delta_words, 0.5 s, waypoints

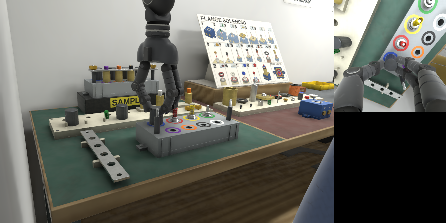R -23 169 617, 0 100 0, 86 0 -51, 25, tips 0 -25 176, 15 24 178, -15 23 178. Base. Camera 268, 1 28 96, 100 -4 0

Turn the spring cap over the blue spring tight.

R right 3 up 2 away 1 cw 56 close 15t500515494i500490497m500490497 B500500500
